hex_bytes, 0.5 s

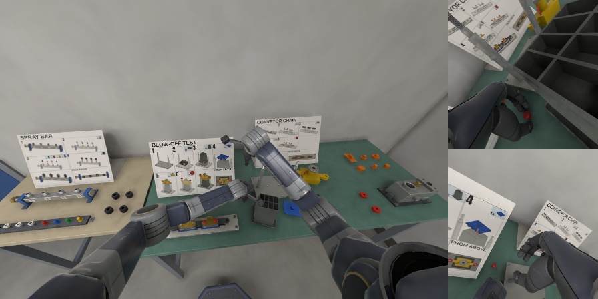R 105 499 474, 0 100 0, 22 0 97, 26, tips 15 26 124, 24 67 126, 6 67 125, -10 41 66, -22 39 59. L 116 718 410, 0 100 0, -55 0 -84, 24, tips 15 -27 125, 23 -66 126, 6 -67 125, -10 -40 66, -22 -39 60. Base. Camera 735, 0 68 74, 100 0 0

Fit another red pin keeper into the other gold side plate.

800800800800800800BA98008008008008008008008008008008008008008008007FF802816800800800FFF8017AC8028018718028008627FC800800800800800800800800800
